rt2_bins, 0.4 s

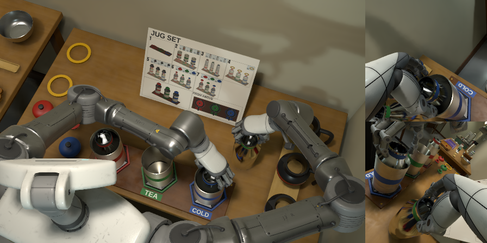R 565 -260 198, -1 0 -100, -25 97 0, 50, tips 13 18 134, 25 83 136, 6 85 135, -11 80 132. L 390 -189 218, 1 -1 -100, 26 97 -1, 76, tips 11 -5 134, 25 -97 136, 7 -97 135, -11 -98 131. Base. Camera -18 -285 1528, 38 18 -91, 42 -91 0

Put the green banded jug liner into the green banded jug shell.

0 121 138 162 129 128 136 169 129 129 128 127 124 127 128 124 127 128 125 128 132 144 150 128 128 138 0 126 138 127 128 119 128 128 117 128 128 117 128 128 128 128
